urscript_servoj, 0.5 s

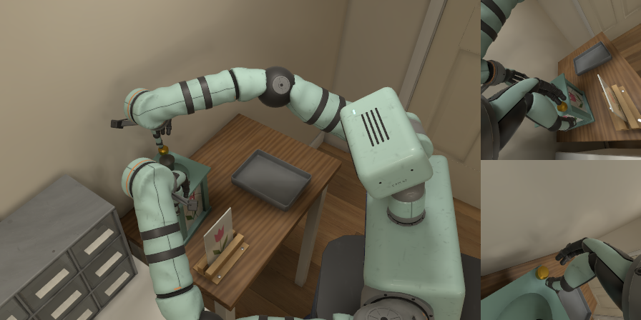R joints 132 31 -119 47 150 -127 158, 658 -181 237, -1 0 -100, 11 -99 0, 36, tips 13 15 105, 20 63 105, 5 64 105. L joints 91 32 -29 82 128 -117 18, 547 12 241, -1 0 -100, -7 100 0, 36, tips 13 -15 105, 20 -64 105, 5 -64 105. Torso joints 154. Base. Camera 282 552 990, 16 -67 -72, -97 -23 0
servoj([2.3059, 0.5442, -2.0794, 0.8272, 2.6166, -2.2079, 2.7583]) # right
rq_move(142) # right
set_thumb([0.013, 0.015, 0.105]) # right
set_index([0.020, 0.063, 0.105]) # right
set_middle([0.005, 0.064, 0.105]) # right
servoj([1.5919, 0.5633, -0.5017, 1.4260, 2.2323, -2.0420, 0.3148]) # left
rq_move(141) # left
set_thumb([0.013, -0.015, 0.105]) # left
set_index([0.020, -0.064, 0.105]) # left
set_middle([0.005, -0.064, 0.105]) # left
set_torso([0.154])
set_base([0.000, 0.000, 0.0000])

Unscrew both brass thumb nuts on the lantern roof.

servoj([2.2873, 0.5053, -2.0956, 0.7508, 2.6521, -2.2420, 2.7912]) # right
rq_move(141) # right
set_index([0.020, 0.063, 0.106]) # right
set_middle([0.005, 0.063, 0.105]) # right
servoj([1.7288, 0.3638, -0.4973, 1.0058, 2.2938, -2.1505, -0.0412]) # left
set_index([0.020, -0.063, 0.106]) # left
set_base([0.000, 0.000, 0.0001])
